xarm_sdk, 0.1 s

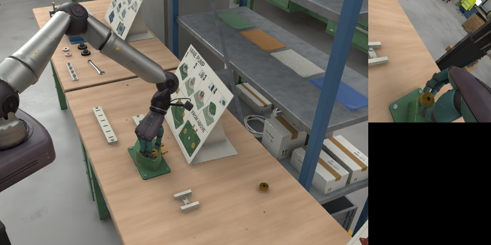R 454 -138 87, 0 -1 -100, -99 -15 0, 22, tips 14 27 124, 24 64 125, 6 64 125, -10 43 56, -22 42 51. Base. Camera -226 -866 927, 61 53 -59, 66 -75 1
arm.set_servo_cartesian([453.7, -138.3, 86.8, 179.9, -0.5, -81.5])
arm.set_gripper_position(194)
arm.move_thumb(14.4, 27.2, 123.9)
arm.move_index(24.0, 64.3, 124.9)
arm.move_middle(5.9, 64.0, 124.7)
arm.move_ring(-10.4, 43.0, 55.5)
arm.move_little(-22.2, 41.5, 50.6)
base.move(0.0, 0.0, 0.0)

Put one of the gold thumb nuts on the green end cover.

arm.set_servo_cartesian([454.0, -138.8, 86.3, 179.9, -0.4, -81.5])
arm.set_gripper_position(0)
arm.move_thumb(17.1, 43.2, 119.8)
arm.move_index(22.0, 56.1, 122.8)
arm.move_middle(5.7, 56.9, 122.1)
arm.move_ring(-10.7, 42.5, 56.0)
arm.move_little(-21.5, 41.6, 51.5)
base.move(0.1, 0.3, 0.0)
